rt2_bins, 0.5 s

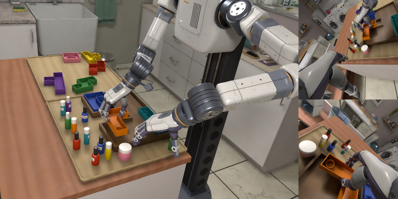R 481 91 89, 1 -4 -100, 100 3 1, 41, tips 16 18 124, 24 74 126, 6 74 125, -10 42 56, -22 41 52. L 479 420 198, 0 0 -100, -57 82 0, 96, tips 15 12 123, 21 -106 124, 4 -106 125, -13 -107 122, -28 -104 102. Base. Camera 854 952 715, -45 -74 -49, -88 46 12

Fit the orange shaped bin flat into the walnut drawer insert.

0 132 141 123 128 128 128 185 128 128 128 128 128 128 128 128 128 128 128 128 128 128 128 128 128 128 128 128 128 0 128 128 128 128 128 128 128 128 128 128 128 128 128 128 128 128 128 128
